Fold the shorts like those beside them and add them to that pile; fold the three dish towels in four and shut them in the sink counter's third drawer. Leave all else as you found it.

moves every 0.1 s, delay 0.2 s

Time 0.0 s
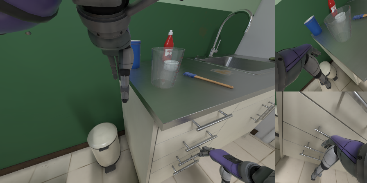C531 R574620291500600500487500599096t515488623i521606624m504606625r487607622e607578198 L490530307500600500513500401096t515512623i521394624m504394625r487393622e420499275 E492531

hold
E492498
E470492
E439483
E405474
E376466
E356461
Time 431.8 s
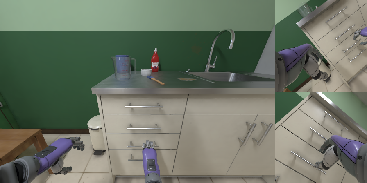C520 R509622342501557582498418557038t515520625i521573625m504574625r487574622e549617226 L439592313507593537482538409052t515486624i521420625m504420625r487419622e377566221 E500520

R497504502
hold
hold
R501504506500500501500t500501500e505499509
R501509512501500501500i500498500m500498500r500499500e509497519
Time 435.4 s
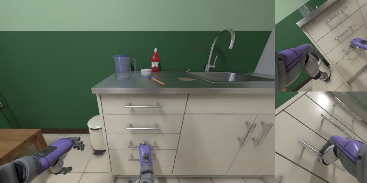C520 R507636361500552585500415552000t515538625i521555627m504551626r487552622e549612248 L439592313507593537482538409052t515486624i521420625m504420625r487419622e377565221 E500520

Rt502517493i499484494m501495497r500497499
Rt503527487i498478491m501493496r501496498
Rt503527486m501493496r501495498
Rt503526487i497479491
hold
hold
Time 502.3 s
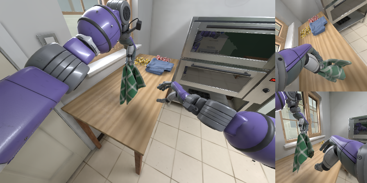C540 R526575335437565543518458589052t515514625i521580625m504581625r487581622e612569249 L489555373492596474470473409000t516455621i520442625m504442625r487447622e453528303 E500540

hold
hold
hold
hold
hold
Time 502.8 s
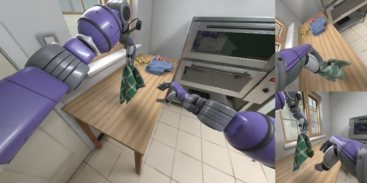C540 R526575335437565543518458589052t515514625i521580625m504581625r487581622e612569249 L489555373492596474470473409000t516455621i520442625m504442625r487447622e453528303 E500540

hold
hold
hold
hold
hold
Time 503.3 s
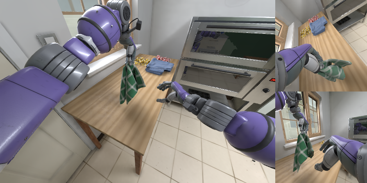C540 R526575335437565543518458589052t515514625i521580625m504581625r487581622e612569249 L489555373492596474470473409000t516455621i520442625m504442625r487447622e453528303 E500540

hold
hold
hold
hold
hold
hold
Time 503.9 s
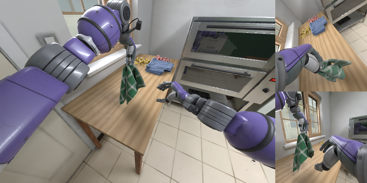C540 R526575335437565543518458589052t515514625i521580625m504581625r487581622e612569249 L489555373492596474470473409000t516455621i520442625m504442625r487447622e453528303 E500540

hold
hold
R497497508495504503500t500499500i500501500r500501500
R494495516489509505500m500501500
R491494519486510506500
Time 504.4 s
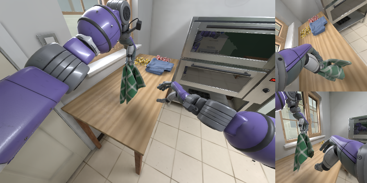C540 R526575335437565543519459589052t515514625i521580625m504580625r487581622e611570251 L489555373492596474470473409000t516455621i520442625m504442625r487447622e453528303 E500540

R491494518486510507500t500499500i500501500r500501500
R492494518486510507500
R492493518486510507500i500501500m500501500r500501500
R492493518486510506500
R492494519486511506500t500499500i500501500r500501500e477496529
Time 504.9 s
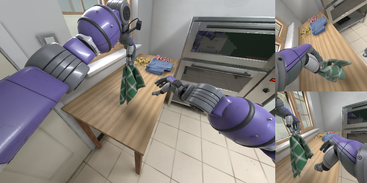C540 R521572345436567538539485591054t515512625i521581625m504581625r487582622e600573267 L489555373492596474470473409000t516455621i520442625m504442625r487447622e453528303 E500540

R492494519487510506500
R492494519487510507500t500498500i500501500m500501500r500501500
R492494518486510507500
R492495517487510506500
R491500513492506504500
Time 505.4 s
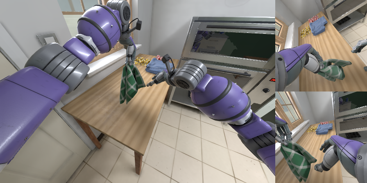C540 R517569354434568533555513582056t514511625i521582625m504583625r487583622e587571281 L489555373492596474470473409000t516455621i520442625m504442625r487447622e453528303 E500540

R490507508
R491511505500501500500
R490511504
R490510504
R490510505
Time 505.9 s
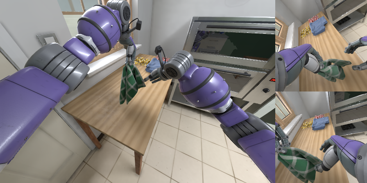C540 R512571360433568531560524576057t514511625i521582625m504583625r487583622e580571285 L489555373492596474470473409000t516455621i520442625m504442625r487447622e453528303 E500540

R491511505
R490511505
R490510505
R491510504
R494506502
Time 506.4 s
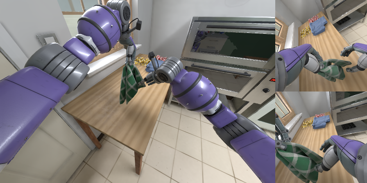C540 R507577362433568531560524576057t514511625i521582625m504583625r487583622e576574286 L489555373492596474470473409000t516455621i520442625m504442625r487447622e453528303 E500540

hold
hold
hold
hold
hold
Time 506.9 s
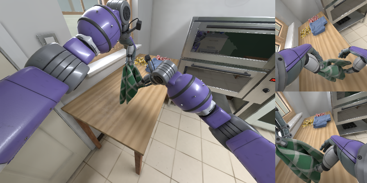C540 R505579363434568531560524576057t514511625i521582625m504583625r487583622e574574286 L489555373492596474470473409000t516455621i520442625m504442625r487447622e453528303 E500540

hold
Rt501501500i500499500m500499500r500499500
Rt501506500i500494500m500494500r500494500
Rt500512500i500488500m500488500r500488500
Rt500512500i500488500m500488500r500488500
Rt500511500i500488500m500488500r500488500
Rt500510500i500488500m500487500r500488500
Rt500511500i500495500m500494500r500495500
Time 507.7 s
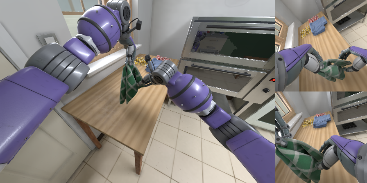C540 R505579363434568531560524576034t515522625i521570625m504571626r487571622e574574286 L489555373492596474470473409000t516455621i520442625m504442625r487447622e453528303 E500540

Rt500504500i500494500m500494500r500494500
Rt500504500
Rt500506498i500495499m500497499r500493500
Rt501517495i499490497m500494498r500493500
Rt503525489i499486494m500492496r500494500
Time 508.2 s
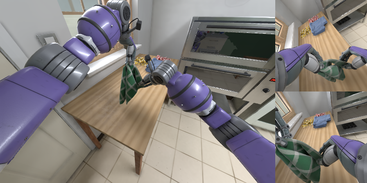C540 R505579363434568531560524576013t515532625i521560626m504560626r487560622e574574286 L489555373492596474470473409000t516455621i520442625m504442625r487447622e453528303 E500540

Rt503523489i499486494m501492496
Rt503522490m501493497
Rt503521490
Ri499486494r500499500
Rt503522490i499485494m500492497r500498500
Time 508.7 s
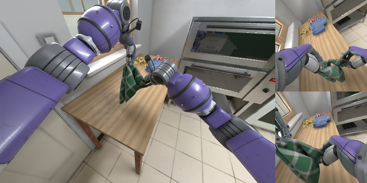C540 R505579363434568531560524576000t516541622i521556624m505556624r487553622e574574286 L489555373492596474470473409000t516455621i520442625m504442625r487447622e453528303 E500540

hold
hold
Rt503523490i499484494m500492497
Rt503523489r500499500
Ri500483493
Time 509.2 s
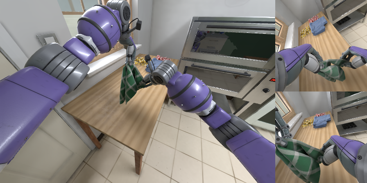C540 R505579363434568531560524576000t515541622i520556625m504556625r487552622e574574286 L489555373492596474470473409000t516455621i520441625m504442625r487447622e453528303 E500540

Rt503524489m501491497r500498500
hold
R500498501t502525488m501490496e502495501 L500498500
R500490501e502488501 L500490500501500500500e499490498
R500480500501500500500m500490495e501479499 L500479499e502479496
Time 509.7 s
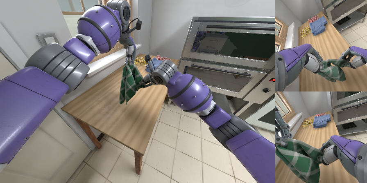C540 R505579363434568531560524576000t517541623i524555625m505555626r487550622e575574286 L489554373492596474470473409000t516455621i520441625m504442625r487447622e453529303 E500540

R500473499e499474497 L499472499501500500500e506470493
R500473500e499472496 L500472499e510466491
R500478500e498473495 L501479500e512468491
R500489500e499477492 L500490501e514472490
R500500500499500500500 L500501501499500500500
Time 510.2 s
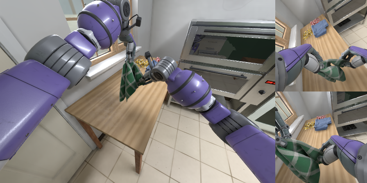C540 R505577367434567532560523576000t517541623i524555625m504555626r487549622e574571289 L489552377492597475470474408000t516455621i520441625m504442625r487447622e457524303 E500540

R500506500 L500505501
hold
hold
hold
hold
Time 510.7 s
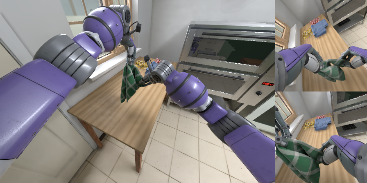C540 R505581369433568531560524576000t517541623i524555625m504555626r487549622e574573289 L489557379492596474470473409000t516455621i520441625m504442625r487447622e459524304 E500540

hold
hold
hold
hold
hold
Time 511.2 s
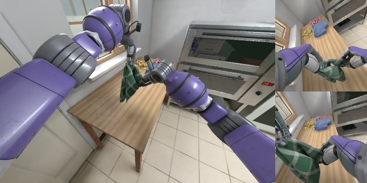C540 R505581369434568531560524576000t517541623i524555625m504555626r487549622e574573289 L489557379492596474470473408000t516455621i520441625m504442625r487447622e459524304 E500540

hold
hold
hold
hold
hold
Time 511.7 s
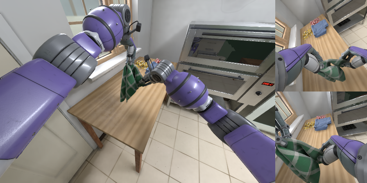C540 R505581369434568531560524576000t517541623i524555625m504555626r487549622e574573289 L489557379492596474470473408000t516455621i520441625m504442625r487447622e459524304 E500540

hold
hold
hold
hold
hold
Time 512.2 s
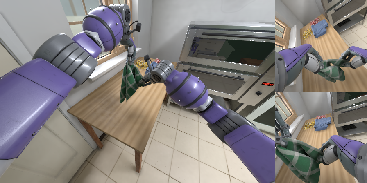C540 R505581369434568531560524576000t517541623i524555625m504555626r487549622e574573289 L489557379492596474470473408000t516455621i520441625m504442625r487447622e459524304 E500540

hold
hold
hold
hold
hold
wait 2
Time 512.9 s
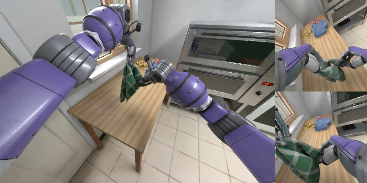C540 R505581369434568531560524576000t517541623i524555625m504555626r487549622e574573289 L489557379492596474470473408000t516455621i520441625m504442625r487447622e459524304 E500540

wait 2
R503495498500496495500 L500502499501502498500
R505491496499493490500 L499503497503503496500
R506489495499492488500i496483493 L498504496504503495500
R505490495499492488500 L498504496503503495500
R505489495499491489500 L499504496503503495500
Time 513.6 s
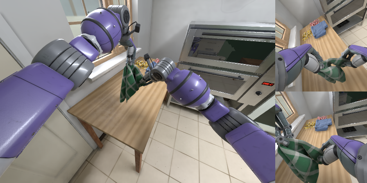C540 R506579368438574527557519580000t517541623i524555625m504555626r487549622e575569291 L489557379494597478467477409000t516455621i520441625m504442625r487447622e451531305 E500540

R506489495499491489500t502526488 L499504496504504496500
R506490495499491488500 L499504496504504496500
R505490495499492488500r500499500 L499504496503503495500
R505488496499493488500 L499505496503503495500
R505488496499495488500i498482492 L499504496503503495500
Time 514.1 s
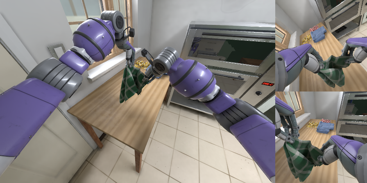C540 R510574365452586517547509588000t517541623i522556626m504555625r487549622e577561293 L489560377501599485459486410000t516455621i520441625m504442625r487447622e442540304 E500540

R505487496500495488500 L499504496503503495500
R505487495500495488500i496482492m501490495 L498505496503503495500
R505487495500495488500i493484493 L499505496504504495500
R505488496499495488500t501527487e498482505 L499504496504503495500
R504488496499496488500i497482492e498482505 L499504496504503496500
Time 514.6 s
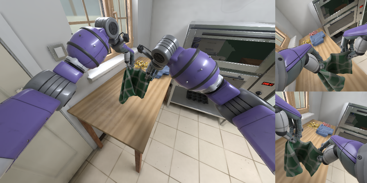C540 R513568362471595513539500592000t517541623i524555625m504555626r487549622e576553296 L488562375509599490453496412000t516455621i520441625m504442625r487447622e436547302 E500540

R504488496500496489500 L499503497503503496500
R503493497500497492500 L499503498
Ri496483492 L499501500501501499500
hold
L501500500
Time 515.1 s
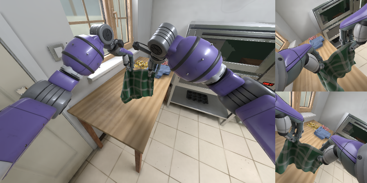C540 R516563360487599511532494594000t516541623i522555626m505555625r487549622e575547298 L488564374515599495449504414000t516455621i520441625m504442625r487447622e432552301 E500540

hold
Ri501481492
hold
hold
hold
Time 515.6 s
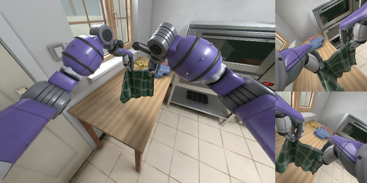C540 R516563360487599510532494594000t516541623i522555626m505554625r487549622e575547298 L488564374515599495449504414000t516455621i520441625m504442625r487447622e432552301 E500540

Ri496483492
hold
hold
hold
hold
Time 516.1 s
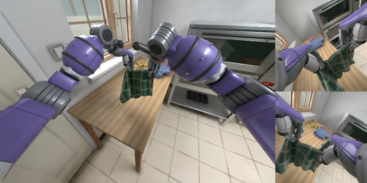C540 R516563360487599510532494594000t518540623i526554626m505555626r487549622e575547298 L488564374515599495449504414000t516455621i520441625m504442625r487447622e432552301 E500540

hold
hold
hold
hold
hold
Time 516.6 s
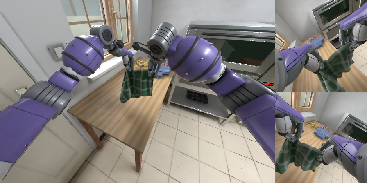C540 R516563360487599510532494594000t518540623i526554626m505555626r487549622e575547298 L488564374515599495449504414000t516455621i520441625m504442625r487447622e432552301 E500540

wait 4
L500499500t502482491m501507497
L500498500t501490496i500511496m501504498r500498500
L500497500t499508501i501498499m500496500r500490500
R500499500 L498497500t498512503i501498500m500498500r500492500
R500496500 L491495499501499498500t498519503i501491500m499492500r500489500
R501492499 L483493499502498495500t499511502i500495501m500497501r500497500
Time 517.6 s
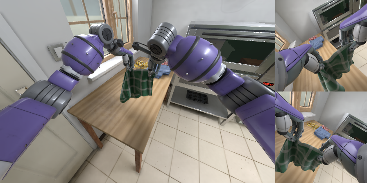C540 R516563360487599510532494594000t518540623i526554626m505555626r487549622e575547298 L488563374515599495449504414005t516460622i521441624m504439625r487439622e432551301 E500540

R501489498 L479491498502498494500t500509501i500492501m500493501r500493500e480503493
R501489498 L478491498502499494500t500502500i500498500m500498500r500498500
R501489499 L479491499502499494500t500507500i500493500m500493500r500493500
R501490499 L479492499502498494500t500501500i500499500m500499500r500499500
R501489499 L479491499502498494500t500506500i500494500m500494500r500494500
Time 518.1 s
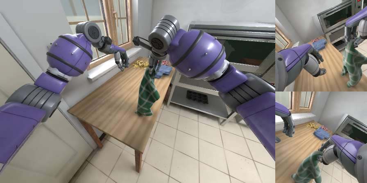C540 R517558360487599510532494594000t518540623i526554626m505555626r487549622e575545299 L478558373525597500452512413027t515474624i521432625m504432625r487432622e423553297 E500540

R501489498 L479494498502498494500t500502500i500498500m500498500r500498500
R499486498502500499500 L478503495504499491500t500508500i500493500m500492500r500492500
R498484497503499498500 L478514492505501488500t500502500i500499500m500498500r501498500
R496482497504499497500 L476521491506501487500t500507500i500494500m500494500r501494500
R496481497504499497500 L477521490506501486500t500502500i500498500m500499500r500499500
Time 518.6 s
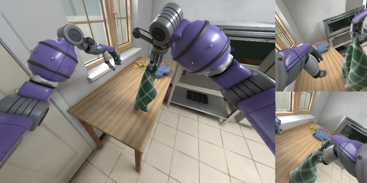C540 R517551359489599513532491594000t518540623i526554626m505555626r487549622e574541299 L467558371539592506457524413042t514482624i521425625m504424625r487424622e413561290 E500540

R497481497504500497500 L477522490506501486500t501506500i500494500m500494500r500494500
R498481497504500497500e498486501 L478522491506501486500t501502500i500498500m500498500r500498500
R497481497504499497500e501481500 L477522491505501486500t500504500i500496500m500496500r500496500
R497481496504499497500e502478499 L477522490505501486500t500502500i500498500m500499500
R497482496504499497500e500481499 L478522490506501487500t500503500i500497500m500497500r500497500
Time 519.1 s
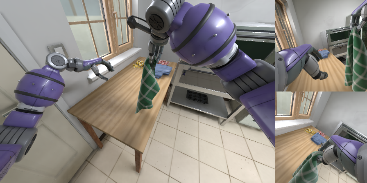C540 R515540357494598521530482594000t518540623i526554626m505555626r487549622e573534300 L455570366563576516465546418053t515487624i521419626m504419625r488419622e405576275 E500540

R497482497504499498500e499482499 L480522491505500487500
R498487498503500498500e502485498 L489519494501498489500i500499500
R499493499502500499500e502488498 L498515496496496492500
R500495499 L503512497493495494500
R500496499501500500500 L504513497493495495500
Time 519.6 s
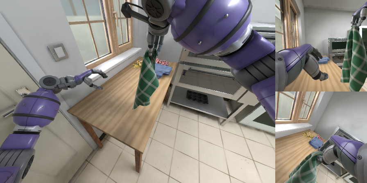C540 R514533356498597526528476593000t518540623i526554626m505555626r487549622e573525299 L449578363576562520477554419057t515489624i521417626m504417625r488417622e406586265 E500540

R499496499502500500500 L504513497493494494500
R499495499 L503513497493494494500
R499495499502500499500 L503513497494494494500
R499495499 L504513497494495494500
R499496499501500499500 L503513497493495494500
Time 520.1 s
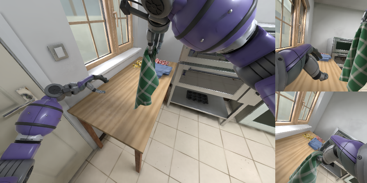C540 R514531356498596529528473592000t518540623i526554626m505555626r487549622e573524299 L451585361580556521491545411057t515489624i521417626m504417625r488417622e407591260 E500540

R499496499501500500500 L503513497493494494500
R499496499502500500500 L503513497494494494500
R499496499 L504513497494494494500
R499497500501500499500 L504513497493494494500
L503513497493495494500
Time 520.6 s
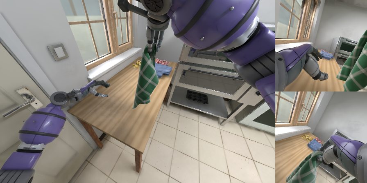C540 R513529356499595531528471591000t518540623i526554626m505555626r487549622e573523299 L452592360584550523505534406057t515489624i521417626m504417625r488417622e408595254 E500540

R500500500 L503513497494495494500
L503512497494495494500
L504513497493494494500
L504513497493494494500
L503513496493494494500
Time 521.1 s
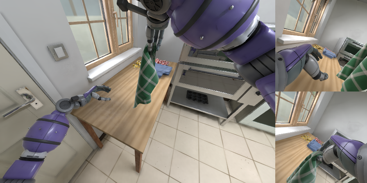C540 R513529356500595531528470591000t518540623i526554626m505555626r487549622e572523299 L454598358586543526518521404057t515489624i521417626m504417625r488417622e410598250 E500540

L503512496494495495500
L503513497494495494500
L504513497494494494500
L503513497493494494500
L503512497494495495500
